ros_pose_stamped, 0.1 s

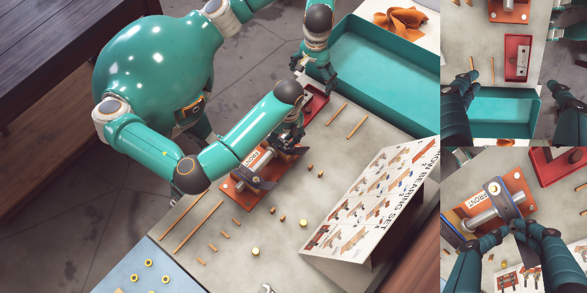R 468 47 115, 0 1 -100, 46 89 0, 7, tips 0 -15 144, 12 9 146, -12 9 146. L 420 236 175, -1 0 -100, -100 4 1, 115, tips 0 66 145, 12 -65 146, -12 -65 147. Base. Camera 816 -483 1209, -39 32 -86, 76 64 -11
right_pose: {position: {x: 0.4684, y: 0.0473, z: 0.1149}, orientation: {x: -0.239, y: -0.971, z: -0.003, w: 0.003}}
right_gripper: {position: 0.0069}
right_thumb: {thumb_x: 0.0000, thumb_y: -0.0152, thumb_z: 0.1442}
right_index: {index_x: 0.0115, index_y: 0.0086, index_z: 0.1461}
right_middle: {middle_x: -0.0115, middle_y: 0.0089, middle_z: 0.1460}
left_pose: {position: {x: 0.4204, y: 0.2363, z: 0.1751}, orientation: {x: 0.693, y: -0.721, z: -0.003, w: 0.001}}
left_gripper: {position: 0.1148}
left_thumb: {thumb_x: 0.0000, thumb_y: 0.0664, thumb_z: 0.1452}
left_index: {index_x: 0.0115, index_y: -0.0654, index_z: 0.1465}
left_middle: {middle_x: -0.0115, middle_y: -0.0654, middle_z: 0.1468}
base: {forward: 0.0000, left: 0.0000, turn_left: 0.000}

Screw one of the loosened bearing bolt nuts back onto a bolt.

right_pose: {position: {x: 0.4690, y: 0.0486, z: 0.1104}, orientation: {x: -0.240, y: -0.971, z: -0.003, w: 0.003}}
right_gripper: {position: 0.0000}
right_thumb: {thumb_x: 0.0000, thumb_y: -0.0075, thumb_z: 0.1413}
right_index: {index_x: 0.0115, index_y: 0.0022, index_z: 0.1427}
right_middle: {middle_x: -0.0115, middle_y: 0.0027, middle_z: 0.1427}
left_pose: {position: {x: 0.4203, y: 0.2364, z: 0.1750}, orientation: {x: 0.693, y: -0.721, z: -0.003, w: 0.001}}
left_gripper: {position: 0.1151}
left_thumb: {thumb_x: 0.0000, thumb_y: 0.0668, thumb_z: 0.1452}
left_index: {index_x: 0.0115, index_y: -0.0658, index_z: 0.1464}
left_middle: {middle_x: -0.0115, middle_y: -0.0658, middle_z: 0.1467}
